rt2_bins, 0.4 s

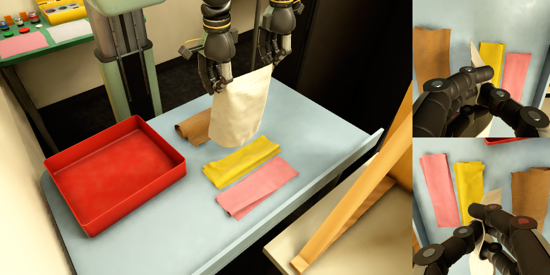R 512 4 298, 3 0 -100, -100 0 -3, 0, tips 0 -6 145, 23 -4 145, 0 9 149, -23 -4 145. L 512 207 304, 4 0 -100, 100 0 4, 0, tips 0 7 145, 23 4 144, 0 -9 150, -23 4 144. Base. Camera 984 -375 714, -58 41 -70, 60 80 -2

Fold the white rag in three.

0 128 128 128 128 128 128 255 128 128 128 128 128 128 128 128 128 128 128 128 128 127 128 128 128 128 255 128 128 128 128 128 128 128 128 128 128 128 128 128 128 128
